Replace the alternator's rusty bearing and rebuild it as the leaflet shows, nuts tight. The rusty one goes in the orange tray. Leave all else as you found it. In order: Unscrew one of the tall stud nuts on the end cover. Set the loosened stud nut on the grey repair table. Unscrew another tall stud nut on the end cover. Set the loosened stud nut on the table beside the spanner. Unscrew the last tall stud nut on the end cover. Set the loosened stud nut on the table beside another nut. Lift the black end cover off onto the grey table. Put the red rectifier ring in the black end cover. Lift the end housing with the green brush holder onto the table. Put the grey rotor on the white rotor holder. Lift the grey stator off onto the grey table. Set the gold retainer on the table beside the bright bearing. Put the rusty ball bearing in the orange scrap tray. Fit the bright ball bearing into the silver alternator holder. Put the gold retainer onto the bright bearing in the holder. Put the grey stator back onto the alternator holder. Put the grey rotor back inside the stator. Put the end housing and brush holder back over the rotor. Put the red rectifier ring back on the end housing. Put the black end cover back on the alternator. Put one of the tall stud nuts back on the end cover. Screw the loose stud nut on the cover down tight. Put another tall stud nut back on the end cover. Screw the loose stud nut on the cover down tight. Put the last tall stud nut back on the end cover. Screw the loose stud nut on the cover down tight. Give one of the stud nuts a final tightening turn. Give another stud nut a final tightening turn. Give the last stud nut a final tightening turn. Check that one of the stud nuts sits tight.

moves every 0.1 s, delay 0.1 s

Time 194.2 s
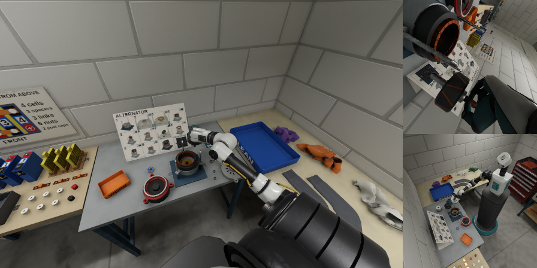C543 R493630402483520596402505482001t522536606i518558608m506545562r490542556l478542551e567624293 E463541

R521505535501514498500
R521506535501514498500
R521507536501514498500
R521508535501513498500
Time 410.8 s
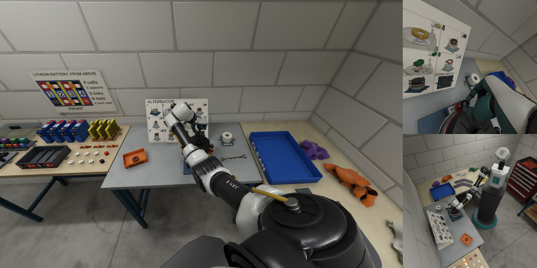C543 R494641409500600500558500581004t515533624i516560625m506544567r491540558l478540553e509613315 E463541

R500498499500442500500
R499498499501440500500i500500499
R498498499501440500500i500501500m500500502r500500502l501500502
R498498499500440500500t500499500r499500503l500500503
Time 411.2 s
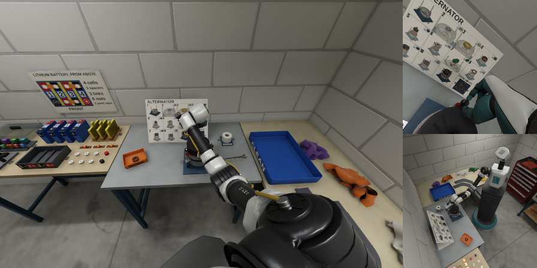C543 R494641409501600500481500598005t515532624i516561625m506544567r491540559l478540554e526619314 E463541

R498497499500442501500m500500502r499500503
R499497499500444501500m500500502r499501503l500500502
R499497498500447501500t500505500i500496500m500499506r500500505l501499504
R499497498500456501500
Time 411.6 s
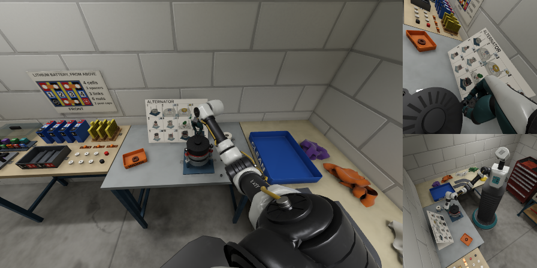C543 R493641409501600500418501557005t515532624i516562625m506544571r490541563l478539558e535611322 E463541

R498497498500468501500i500495500
R499497498500492501500t500502499i500498499
R500497498500516501500t501508498i501493498m500501498r500500499l500501499
R501498498500535500500t502514495i502489496m500500497r500500497l501500497
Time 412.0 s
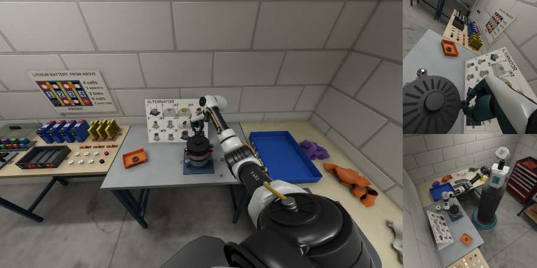C543 R493641409500600500410500544002t515534624i516559625m506543574r490540566l479539560e535607324 E463541

R500498498500546500500t502515495i502487495m500500497
R500498498500553500500i503486495m500500497r500500497l501500497
R500498498501556501500i502486495m500500497r500500497
R500498498501558500500m500500497r500500497l500500497
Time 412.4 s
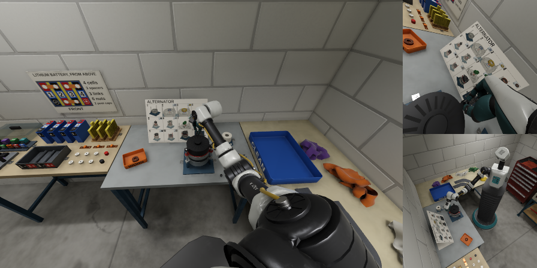C543 R494641409500600500459500591000t515536624i516559625m506544570r490540562l479539556e531618316 E463541

R500498498500559500500m500500497r500500497
R500498499500560499500
R500498498500560499500m500500497r500501497l500501498
R500497498500557499500
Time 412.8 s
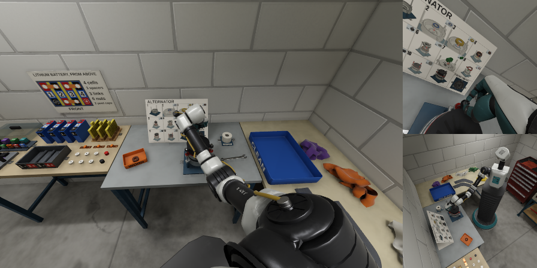C543 R494641409499600500539500592001t515535624i516558625m507544567r490540559l479539554e513616314 E463541

R500497498500552499500t502514495m500500497l500501498
R500497498500541499500t501510497i501491497
R500497498500508499500t500503499i500498499m500500501r500500501l500500501
R500497499500474500500t500499500i500502500
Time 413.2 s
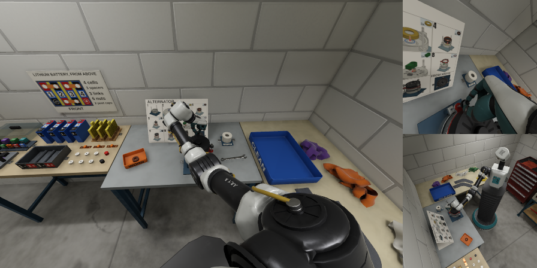C543 R494641408500600500578500562001t515535624i516559625m507544565r491541557l479540552e504607318 E463541

R501498499500453500500t501497500i500503500
R501498499500445500500t500498500
R500498499500440500500
R499498499500440500500
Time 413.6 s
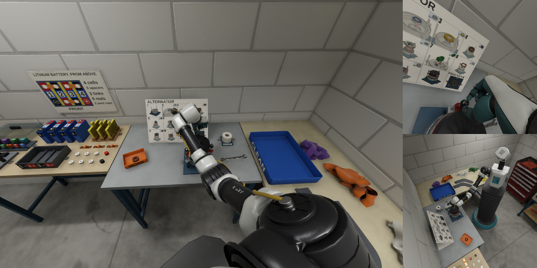C543 R494641409500600500518500598006t515532624i516561625m507544566r491541558l478540553e518618314 E463541

R498498499501440500500t500499500m500500501r500500501l500499501
R498498499500441500500m500500502r500500502l501499503
R498497499500442501500i499501500l501498503
R499497499500445501500m500500502r500500502l501499503
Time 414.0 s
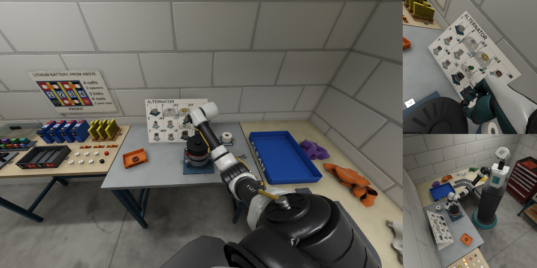C543 R493641409501600500441501581006t515531624i516562625m507544568r491541560l479539556e533615318 E463541

R499497498500450501500m500500502r500500502l500500502
R499497498500458501500l500500502
R499497498500469501500m500500502r499500502
R499497498500483501500m499500502r499500502l500500502
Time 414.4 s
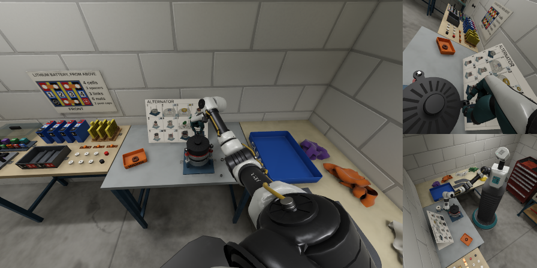C543 R493641409501600501406500534007t515531624i515563625m507544570r490541563l479538558e533605326 E463541

Rm499500502r500500502
Rm500500502r500500502l500501501
R500498498500500500500m500500502r500500502
Rm500500502
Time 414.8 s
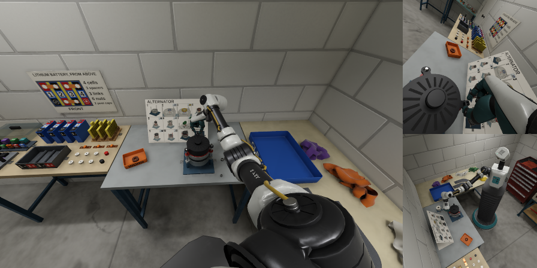C543 R493641409500600501404500528007t515531624i515563625m506543573r490540565l479539559e533604327 E463541

Rt500502500i500498500m500500502
Rt500505500i501496500
R500498498500501500500i501496500
R500498498t500505500i501495500
R500498498500502500500t500499500i500497500
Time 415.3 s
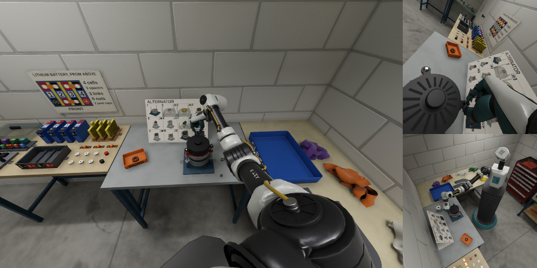C543 R493641409500600500404500529003t515534625i516560626m506543574r490540566l479539559e533604327 E463541

R499498499500509500500t500505498i500495498
R500498499500520500500t501511496i501491496m500500497r500500497l500500498
R500499498500534500500t502516495i502487495l501500497
R501498498501544500500i502488496m500500497r500500497
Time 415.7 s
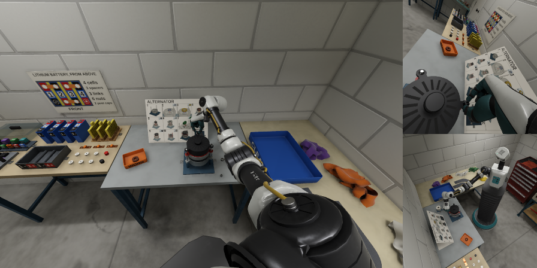C543 R493641409500600500411500547001t515535624i516558625m506544573r490540564l478539558e535609323 E463541

R500498498501551500500m500500497r500500497l501501497
R500498498500555500500m500500497
R500498499500558500500i502487495m500500497r500500497l500500498
R500498499500560500500t502513496m500500497r500500497l500500498
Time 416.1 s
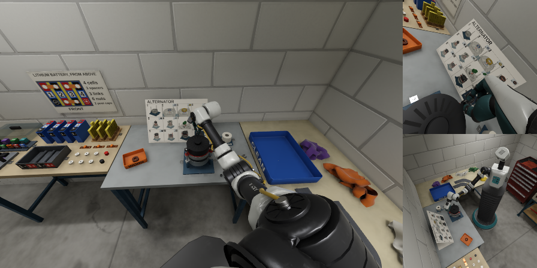C543 R493641409500600500464500593000t515536624i516559625m507544569r490540561l479540555e527618315 E463541

R500498498500560500500
R500498498500560500500m500500497r500501497l500501498
R500498498500558499500
R500498498500553499500t502514495m500500497l500501498
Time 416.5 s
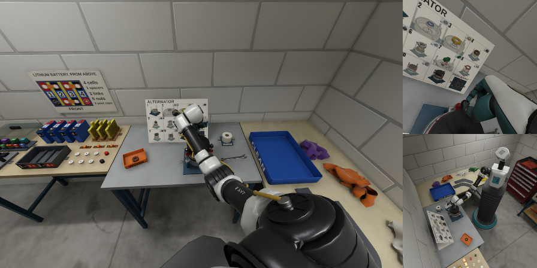C543 R494641409499600500545500589001t515535624i516558625m507544566r490541558l478540553e510614315 E463541

R500498498500545499500t502511497i502490497r500501499
R500498498500515499500t501504499i501496499m500501500r500501500l501500500
R501498498500480499500t500499500i500501500m500500502r500500501l500499501
R501498499500456500500t500497500i499503500r500499501
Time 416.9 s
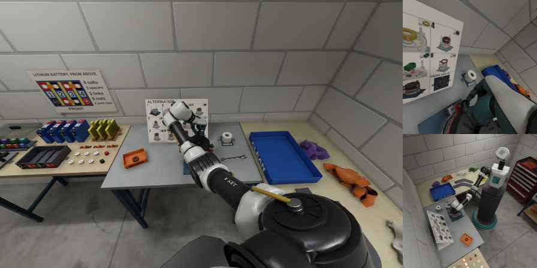C543 R494641409500600501576499565002t514535624i516559625m507544564r490542557l479541552e506610317 E463541

R501498499500446500500t500497500l500500501
R500498499500442500500
R499498499500440500500i500500499
R498498499500439500500t500499500i500501500m500500502r500500502l500500502
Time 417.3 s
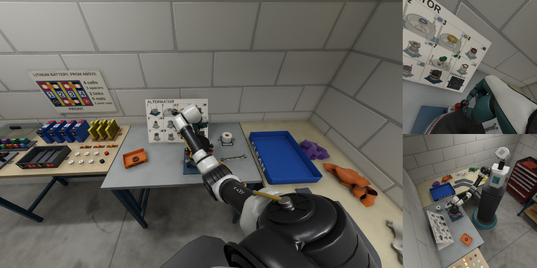C543 R494641409500600500513500599006t515531625i515561625m507544566r490541558l478541553e521619314 E463541

R498497499500440500500
R499497499500443501500m500500502r500500503l501499502
R499497499500446501500m500500502r500499504l501498503
R499497499500449501500t500506500i500496500m499500507r500499506l501499505
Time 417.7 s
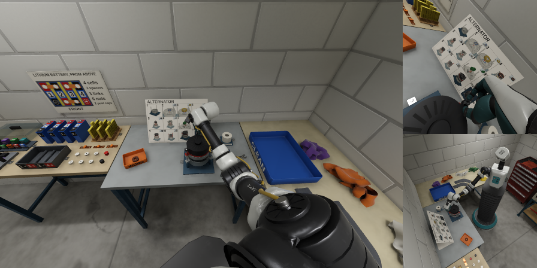C543 R493642409501600500436501577007t515531624i516562625m507544568r490541560l479540555e534614320 E463541

R499497499500457501500
R499496499500467501500t500506500i500495500
R499497498500490501500t500503499i500498499m500500501
R500497498500513501500t501508497i501493498m500500498r500501499l500500499
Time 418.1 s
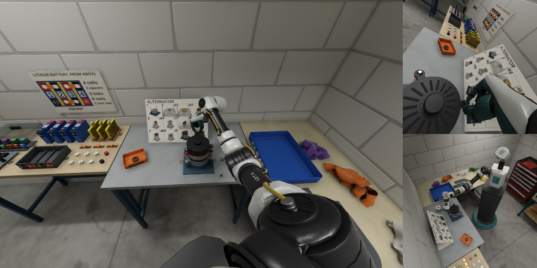C543 R493641409500600500406500534003t515534625i516559626m506544574r490540566l479539559e533605326 E463541

R500498497500533500500t501514495i502489496m500500497r500500497l500500497
R500498498500544500500t502516494i502488495m500500497
R500498498501551500500t502515495i502486495m500500497r500500497l501500497
R500498498501555500500m500500497r500500497l501501498
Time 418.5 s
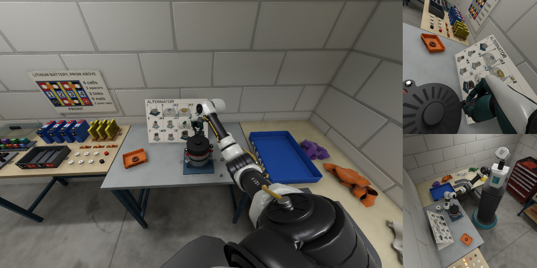C543 R493641409500600500432500573001t514536624i516559625m506544572r491540563l479539557e534615318 E463541

R500497498500557500500m500500497l501501498
R500498499500558500500m500500497r500500497l500500498
R500498499500560500500
R500497498500561499500m500500497r499500497l500500498
